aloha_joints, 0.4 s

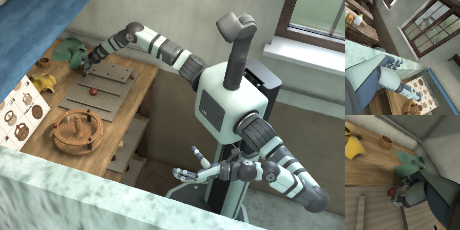R joints 125 57 -32 70 8 -1 33, 326 -756 48, 20 -1 -98, -7 -100 0, 19, tips 12 17 104, 13 61 105, 5 37 62, -8 34 55. L joints 151 103 64 141 36 1 33, 421 215 446, 34 -93 10, -92 -31 25, 81, tips 13 10 103, 18 -89 104, 3 -89 105, -11 -90 102. Torso joints 757. Base. Camera 1026 869 1553, -44 -54 -72, -83 55 9
[2.631, 1.804, 1.118, 2.466, 0.627, 0.011, 0.574, 1.00, 0.013, 0.010, 0.103, 0.018, -0.089, 0.104, 0.003, -0.089, 0.105, -0.011, -0.090, 0.102, 2.173, 0.992, -0.563, 1.229, 0.144, -0.010, 0.579, 0.24, 0.012, 0.017, 0.104, 0.013, 0.061, 0.105, 0.005, 0.037, 0.062, -0.008, 0.034, 0.055, 0.757, 0.000, 0.000, 0.000]

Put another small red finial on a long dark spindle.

[2.631, 1.805, 1.119, 2.466, 0.627, 0.010, 0.574, 1.00, 0.013, 0.010, 0.103, 0.018, -0.089, 0.104, 0.003, -0.089, 0.105, -0.011, -0.090, 0.102, 2.040, 1.015, -0.449, 1.162, 0.151, -0.004, 0.595, 0.24, 0.012, 0.017, 0.104, 0.013, 0.061, 0.105, 0.005, 0.037, 0.063, -0.009, 0.033, 0.056, 0.757, 0.000, 0.000, 0.000]
